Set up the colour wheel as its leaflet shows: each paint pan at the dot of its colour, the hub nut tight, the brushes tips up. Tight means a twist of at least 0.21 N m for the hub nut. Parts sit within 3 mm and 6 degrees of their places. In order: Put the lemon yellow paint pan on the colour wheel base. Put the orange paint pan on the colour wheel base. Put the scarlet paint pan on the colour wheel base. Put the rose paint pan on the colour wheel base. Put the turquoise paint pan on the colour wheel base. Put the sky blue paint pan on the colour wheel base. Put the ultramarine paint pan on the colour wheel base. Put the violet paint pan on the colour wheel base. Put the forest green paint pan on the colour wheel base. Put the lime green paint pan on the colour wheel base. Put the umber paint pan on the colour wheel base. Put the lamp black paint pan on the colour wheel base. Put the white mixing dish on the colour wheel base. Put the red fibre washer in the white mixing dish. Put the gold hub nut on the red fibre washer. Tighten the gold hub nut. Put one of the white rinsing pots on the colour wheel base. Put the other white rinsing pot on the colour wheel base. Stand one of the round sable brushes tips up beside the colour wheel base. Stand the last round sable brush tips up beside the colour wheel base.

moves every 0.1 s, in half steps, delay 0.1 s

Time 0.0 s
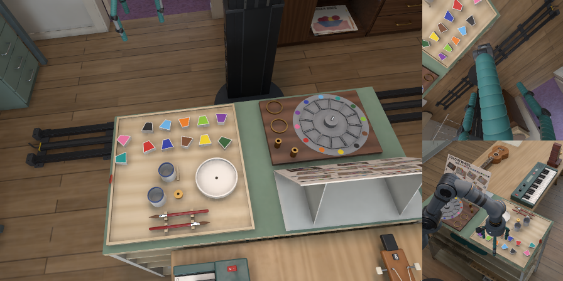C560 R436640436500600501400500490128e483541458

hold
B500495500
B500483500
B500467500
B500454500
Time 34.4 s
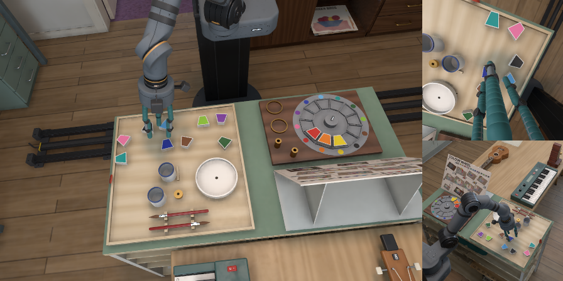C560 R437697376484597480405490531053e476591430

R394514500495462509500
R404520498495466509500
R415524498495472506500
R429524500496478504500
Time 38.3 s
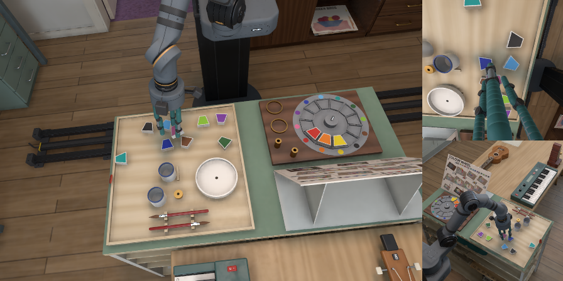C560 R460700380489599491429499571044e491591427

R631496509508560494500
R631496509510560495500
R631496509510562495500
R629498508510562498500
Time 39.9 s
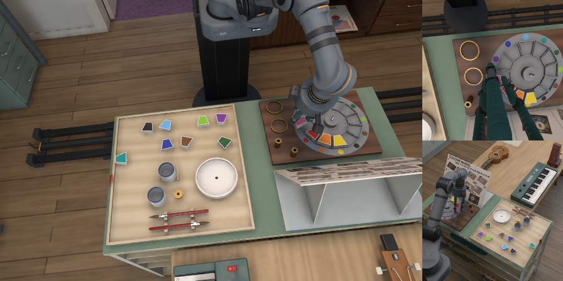C560 R564700387496595532579483559044e548611415

R528504502501510501500
R513502501500506500500
hold
hold
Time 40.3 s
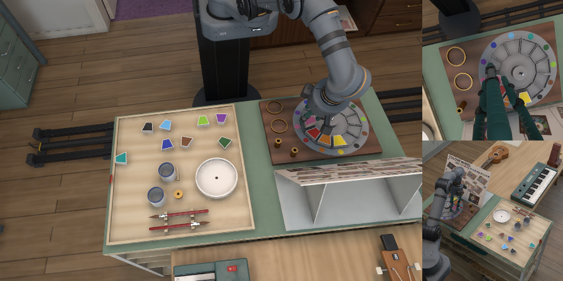C560 R568701387496594533582484555044e550612415

R499506499
R499512499499500501500
R499520501
R499522501499500501500
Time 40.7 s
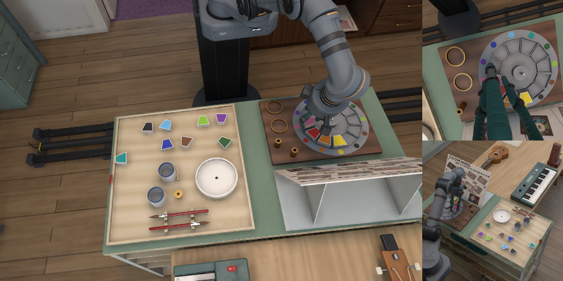C560 R567703387496594533582484555044e550613414

R500516500
R500510500499500501510
R500504500500500500509
R500498500
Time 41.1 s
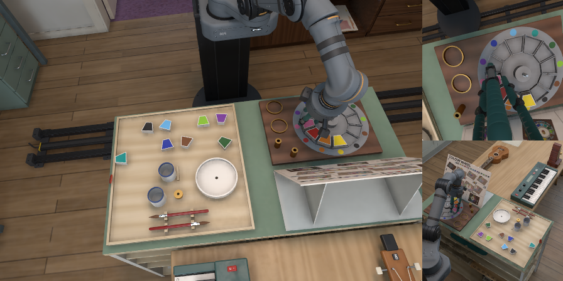C560 R567706388495595532582485555046e551614414

R499498499500500500500
hold
hold
hold
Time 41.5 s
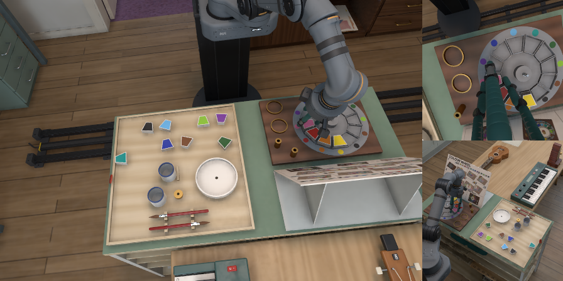C560 R567706387495595532582485555054e551614414

hold
hold
R497494500
R493486499500498500500
R472480495499492499500
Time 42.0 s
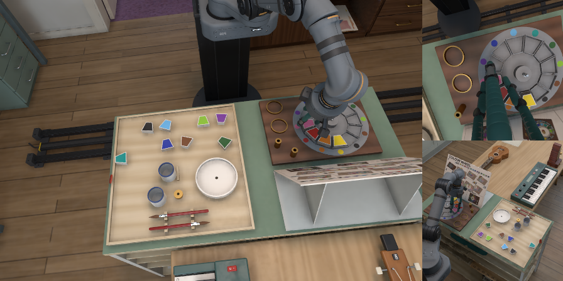C560 R567704387495594532582485555054e550613414

R450478492497486497500
R420478486496478496500
R397482481494470497500
R380488476494466497500
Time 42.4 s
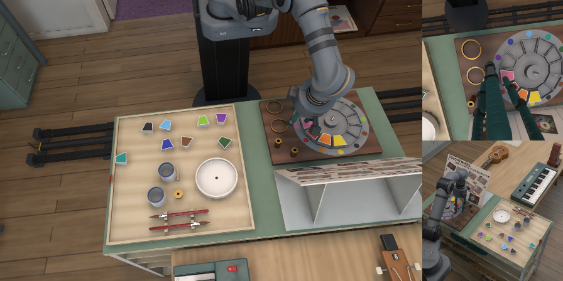C560 R551700385493596528572485568053e541606416

R375494477494464497500
R372500477496462499500
R373502478496462499500
R372502477496462499500
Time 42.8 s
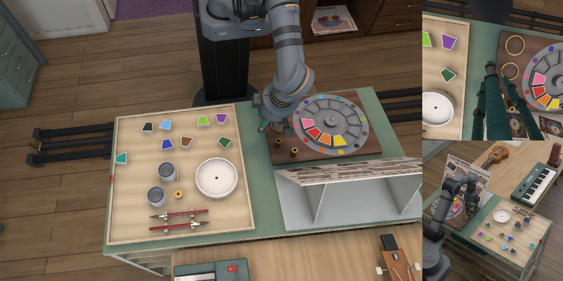C560 R524699380488597522550486586054e527602415

R372502477496462499500
R372502477496462502500
R372500477496462502500
R373500478496462502500
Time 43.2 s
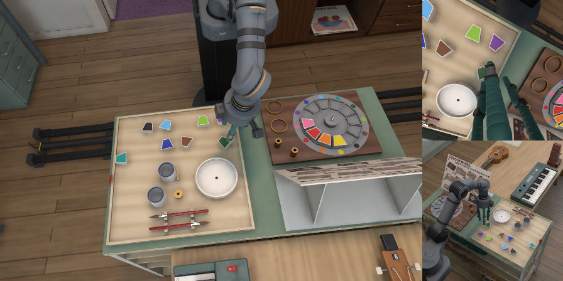C560 R496700375483597516523488597054e513600415

R372502480497462503500
R373504478497462503500
R373504475497462503500
R372502477499460504500
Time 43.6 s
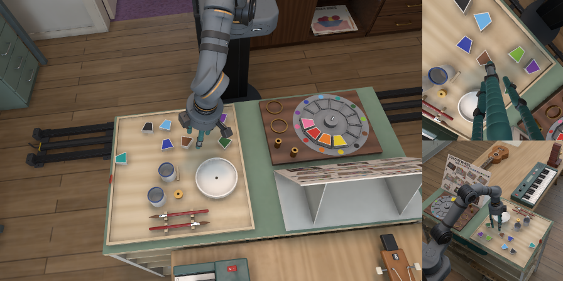C560 R469700370479597509495490599054e497601413

R372502480500460506500
R373502478500460506500
R375504477499460507500
R379506478499462507500
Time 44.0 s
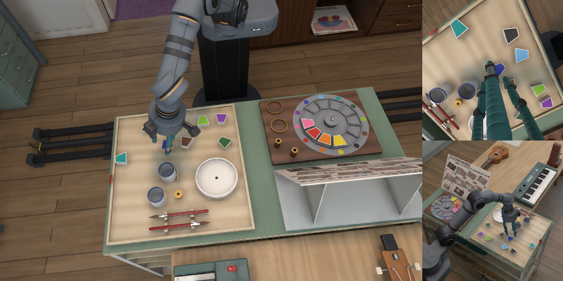C560 R438701364473596502462488592053e482605412

R385506480500466506500
R393508480500470506500
R404510482500474506500
R422512485499480504500
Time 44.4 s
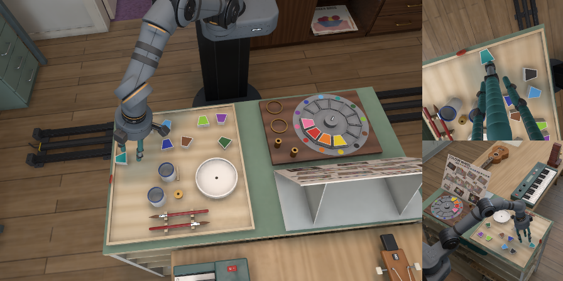C560 R418703361470595498446485583053e467611411

R436510487499484504500
R454508490499488504500
R471504493497492503500
R487502496
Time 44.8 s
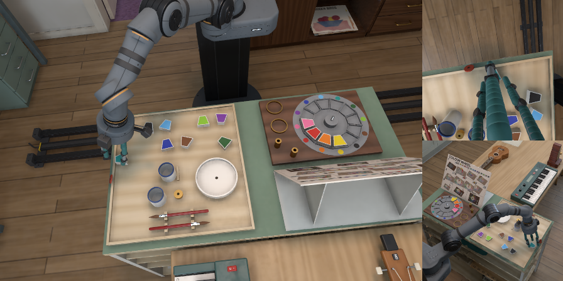C560 R407705359469595494439484577054e460616410

hold
R500500500500500500500
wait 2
R500506500
R499512499
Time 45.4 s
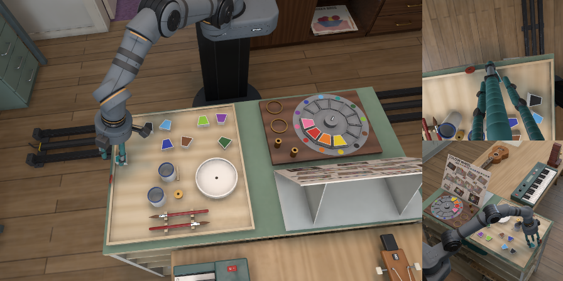C560 R407705359469595494438485577053e459616410

R499518499503500500500
R497518500
R499516501
R499508501500500500460
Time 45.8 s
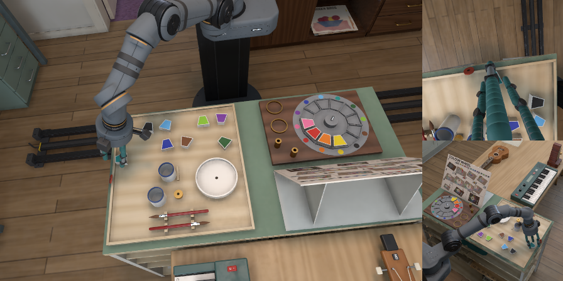C560 R406709359469595495438484577053e459619409

R500502500500500500460
R501498499500500500460
R500498500500500500460
R500498500500500500490
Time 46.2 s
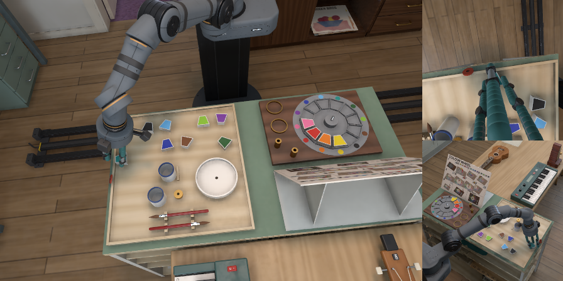C560 R406709359469595495438484577042e459619409

R500500500500500500490
R500500500500500500490
hold
R500500500
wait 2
R501494501
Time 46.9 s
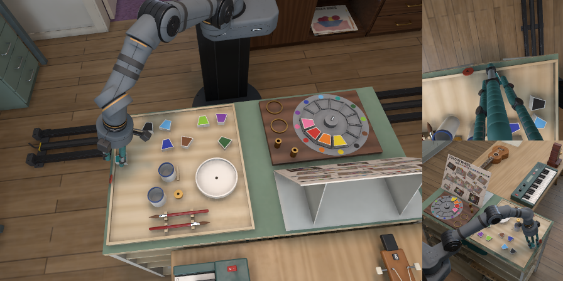C560 R406709359469595495438484577041e459619409

R506486503499498499500
R523478505499496499500
R543476510500494500500
R571474514503490500500
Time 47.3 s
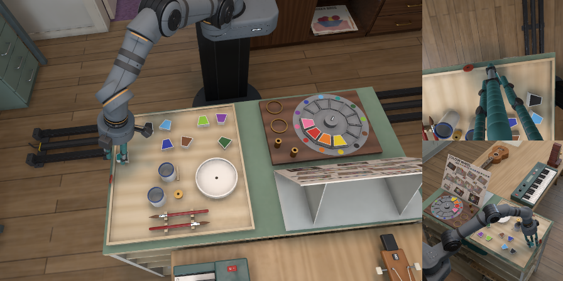C560 R411705360469595493436485575041e462613411

R593476520501488499500
R610482525503486497500
R617488529503484497500
R621494528504482498500
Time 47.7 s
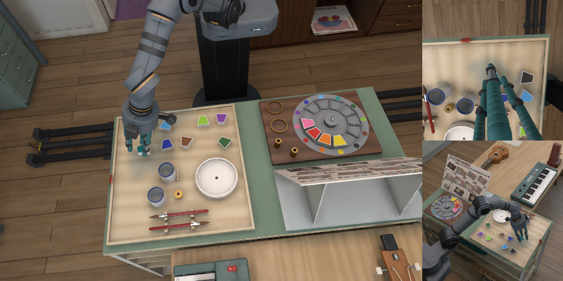C560 R437701366471595490427485566041e478601417

R621496528504482498500
R621496528503484497500
R620498529503484497500
R621498528503482497500
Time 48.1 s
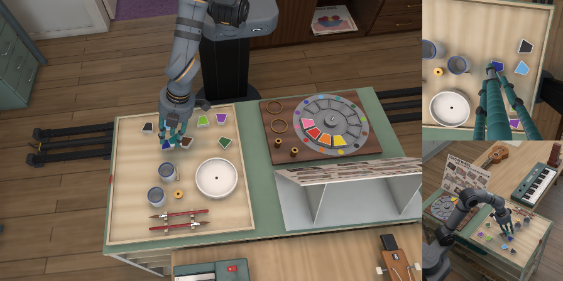C560 R460700371473596487419485557041e494593423

R621498528503482497500
R621498528501482499500
R621498528501482499500
R621496528501482499500
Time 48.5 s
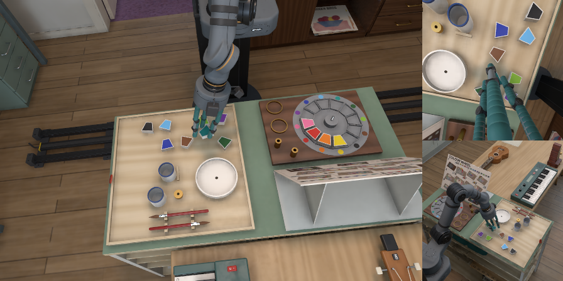C560 R486700377476596484412485546041e510588430

R621498528501482499500
R621500528501482499500
R621500528501482499500
R621498528501482499500
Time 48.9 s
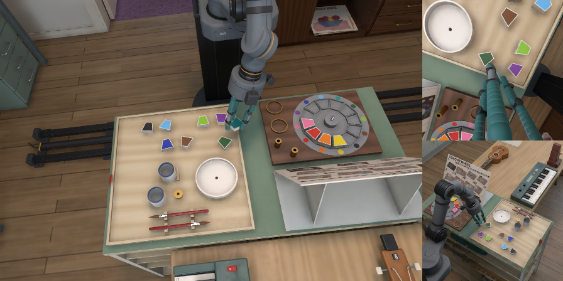C560 R512699383478596481407486533041e524586437

R621498528501482499500
R621500528500482500500e569502528
R621500528500482500500e569504528
R621498528500482500500
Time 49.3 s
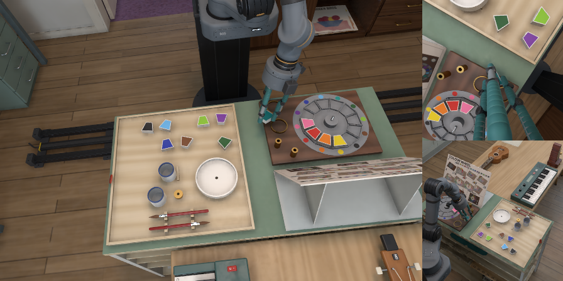C560 R538699389481596479403485521041e539586444

R621498528500480500500
R620500526499480499500
R619502528499482499500
R610502525499484499500
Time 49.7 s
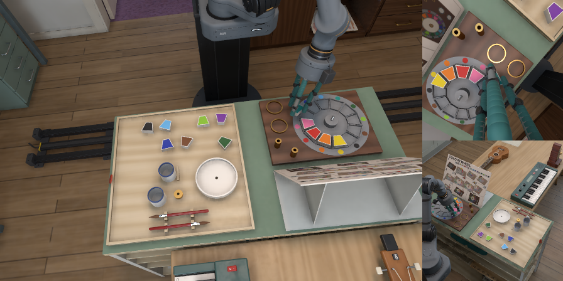C560 R564699395484596475401485507041e552588449

R601504523500484500500
R593506523500486500500
R586508522499488499500
R574508517499490499500
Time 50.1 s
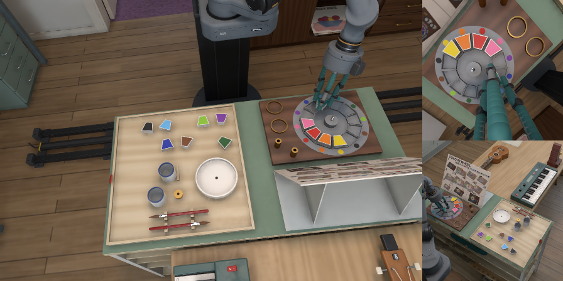C560 R587700401486595473401484496041e564592452

R561506513499492499500
R543504510
R527502506500496500500
R513502501500498500500
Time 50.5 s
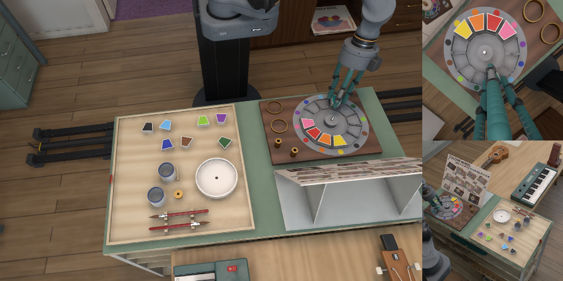C560 R594701402487595472402484493041e570594453

hold
R500500500
hold
hold
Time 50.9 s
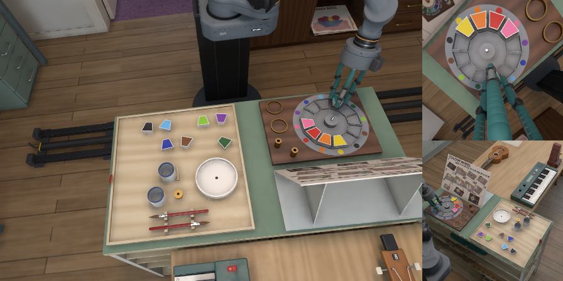C560 R595701402487595472401484493041e570594453

R500506500
R500512500499500499500
R500516500
R500518500497498500500
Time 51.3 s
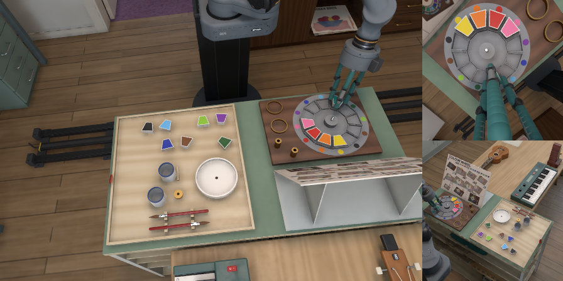C560 R595703402487595471401485493041e571595452

R500516500
R500508500500500500510
R500502500500500500509
R499498499
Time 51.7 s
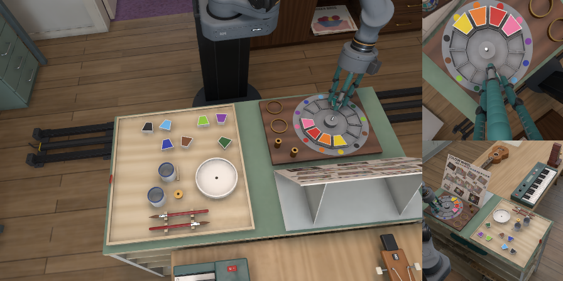C560 R595706402487595471401484493047e572596452

R500498500
hold
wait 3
R497494500
R492488500501496501500
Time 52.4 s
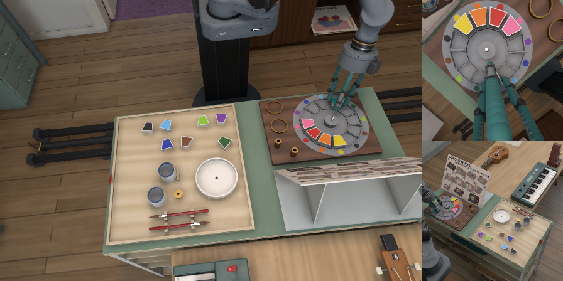C560 R595705402487595471402484492050e571596452

R472480498506486505500
R449476496509476511500
R419478493513462515500
R395482493518450519500
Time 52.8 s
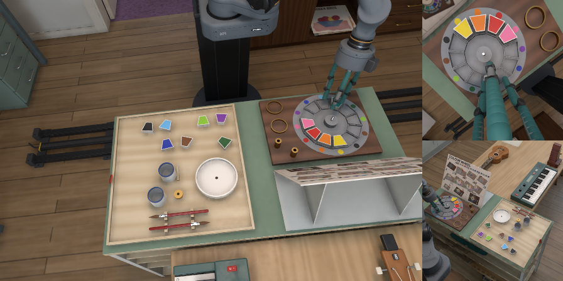C560 R587701402486595473404480478050e563591452

R378490491521442522500
R371496492523440522503
R369500491525438520500
R368502490525438520500
